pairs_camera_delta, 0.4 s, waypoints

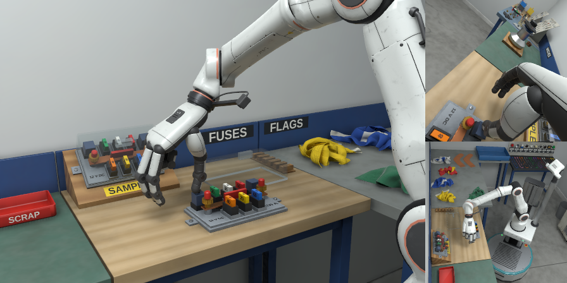R -79 109 938, 3 95 31, -86 18 -47, 71, tips 21 20 176, 33 113 178, 9 112 178, -14 57 94, -30 56 85. Base. Camera 415, -2 -97 -26

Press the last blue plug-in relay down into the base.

position x=+1 y=+15 z=+3 rotation rx=-1.6 ry=-0.9 rz=+1.8 grip=-32 thumb thumb_x=+0 thumb_y=+13 thumb_z=+1 index index_x=+0 index_y=-22 index_z=+1 middle middle_x=+0 middle_y=-21 middle_z=+0 ring ring_x=+0 ring_y=+0 ring_z=+0 little little_x=+0 little_y=+0 little_z=+0 | base forward=+0 left=+0 turn_left=+0.0
